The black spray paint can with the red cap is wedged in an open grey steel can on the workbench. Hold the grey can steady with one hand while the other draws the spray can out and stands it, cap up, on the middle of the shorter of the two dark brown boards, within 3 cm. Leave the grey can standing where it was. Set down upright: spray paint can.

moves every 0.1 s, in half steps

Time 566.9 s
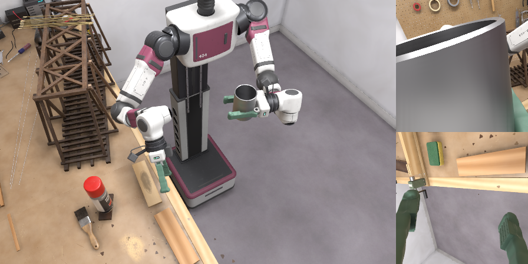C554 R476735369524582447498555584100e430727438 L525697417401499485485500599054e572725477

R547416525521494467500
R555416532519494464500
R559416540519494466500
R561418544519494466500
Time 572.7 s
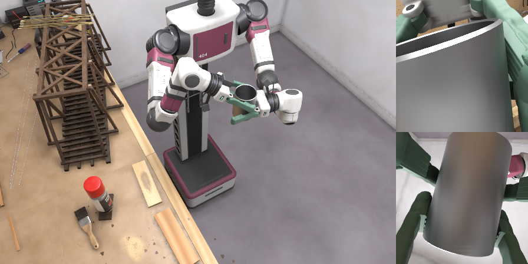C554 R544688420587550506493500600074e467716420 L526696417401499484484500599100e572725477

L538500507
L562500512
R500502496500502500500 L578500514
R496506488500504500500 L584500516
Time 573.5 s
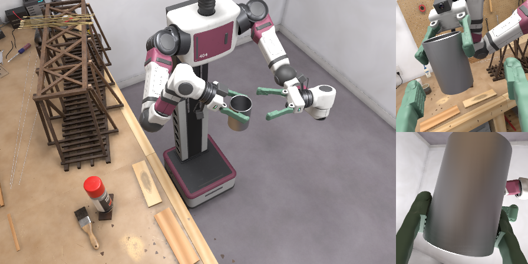C554 R539694410587549495506500600074e459720423 L556697422401499484484500599100e591721482

R448552433500530500500 L522500505
R446556437500532500500
R446558441500532500500
R445560445500534500500
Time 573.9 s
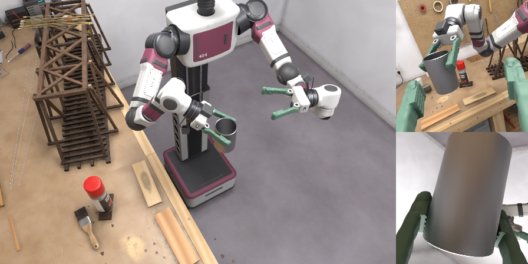C554 R527707396583549474529500596074e445726430 L559697422401499484484500599100e592720482

R445562447500534500500
R443562448500534500500
R441562450500536502500
R439562450500536502500
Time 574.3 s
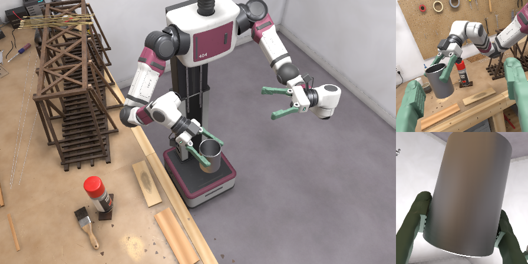C554 R514721384573550454553500585074e437734440 L559697422401499484484500599100e592720482

R439562452500536500500
R437562456500536500500
R435562458500536500500
R433562460500536500500
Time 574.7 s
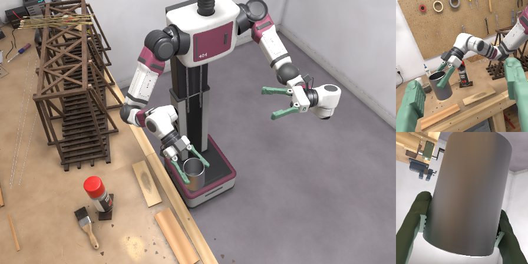C554 R501733375561550438572500570074e435742450 L559697422401499484484500599100e592720482

R431562462500538500500
R429560464500538500500
R427560468500536500500
R427560470500536500500
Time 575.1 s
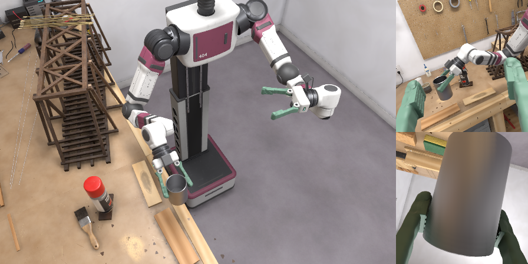C554 R483749366539550422590500544074e434747458 L559697422401499484484500599100e592720482

R425558472500536500500
R425558476500536500500
R423558478500536500500
R423558480500536498500
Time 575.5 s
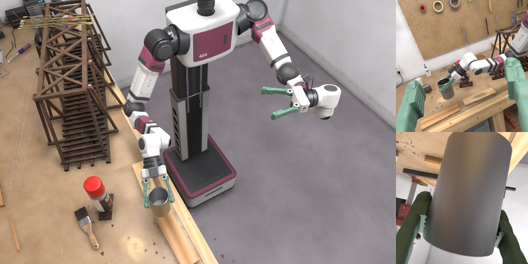C554 R466762360516550415598500519074e435749462 L558697422401499484484500599100e592720482

R422560482500536498500
R424560484500536500500
R432558488500532500500
R442556492500528500500
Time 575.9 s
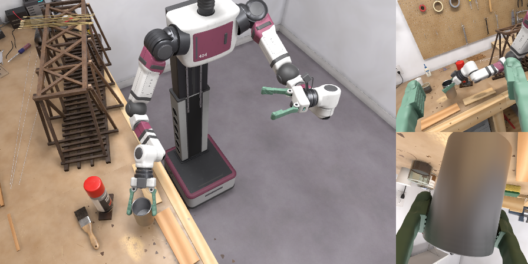C554 R449776357494550413600500494074e437751463 L558697422401499484484500599100e592720482

R456550495500522500500
R472540495500514498500
R486528498500508498500
R494516500500504500500
